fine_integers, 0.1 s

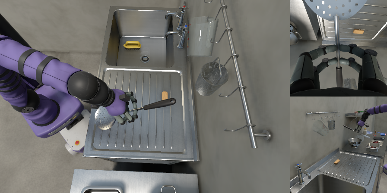R 480 319 352, 29 36 -89, -78 63 0, 3, tips 18 -11 130, 18 8 130, -18 9 130, -18 -11 131. Camera 670 209 965, -30 28 -91, 68 73 0
48021,31898,35247,-11650,24291,2795,303,1849,-1059,13022,1842,844,13022,-1842,914,13026,-1842,-1052,13118

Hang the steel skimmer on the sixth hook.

50784,33143,38951,-9973,24361,2896,0,1846,-380,12607,1842,-356,12311,-1842,-489,12131,-1842,645,11920
